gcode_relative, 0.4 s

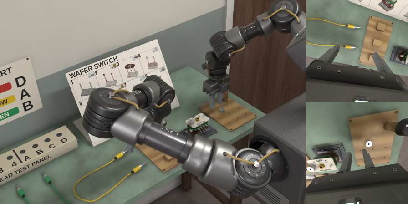R 575 -117 75, 0 1 -100, 8 -100 -1, 32. L 520 272 129, 41 1 -91, 3 -100 0, 100. Base. Camera -419 842 1120, 67 -44 -60, -58 -81 -6

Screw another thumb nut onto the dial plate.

T1 G91 G1 X5.8 Y-33.8 Z-21.5 A0.1 B0.1 C28.6 S32.2
